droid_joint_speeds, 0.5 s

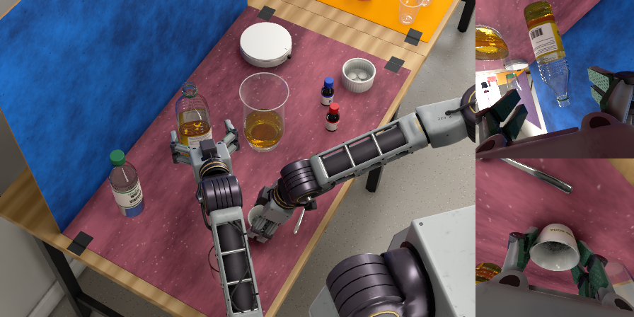R joints 81 -16 -111 71 -107 51 -143, 444 322 35, 19 32 -93, -86 50 0, 68. L joints -12 26 17 125 29 -46 2, 598 422 217, 94 -1 -33, 1 100 0, 112. Torso joints 344. Camera -356 546 1527, 55 -12 -83, -25 -97 -3

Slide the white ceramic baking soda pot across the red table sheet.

[0.00, 0.00, 0.00, -0.01, 0.01, 0.00, -0.01, 0.22, 0.00, 0.00, 0.00, 0.00, 0.00, 0.00, 0.00, 0.00, 0.000]
